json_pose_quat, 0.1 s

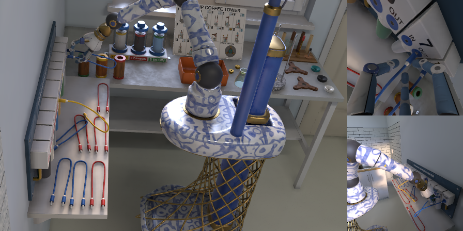R 592 -301 185, 61 -5 -79, 24 -94 25, 32, tips 0 -23 146, 20 15 147, -20 11 146. Base. Camera 507 1519 1253, -17 -79 -59, -98 11 14
{"arm": {"position": [0.592, -0.301, 0.185], "rotation": [0.080, 0.933, 0.155, 0.316], "gripper": 0.032, "thumb": [0.000, -0.023, 0.146], "index": [0.020, 0.015, 0.147], "middle": [-0.020, 0.011, 0.146]}, "base": [0.000, 0.000, 0.000]}

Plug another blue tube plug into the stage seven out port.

{"arm": {"position": [0.594, -0.300, 0.186], "rotation": [0.098, 0.902, 0.210, 0.365], "gripper": 0.031, "thumb": [0.000, -0.024, 0.147], "index": [0.021, 0.010, 0.146]}}
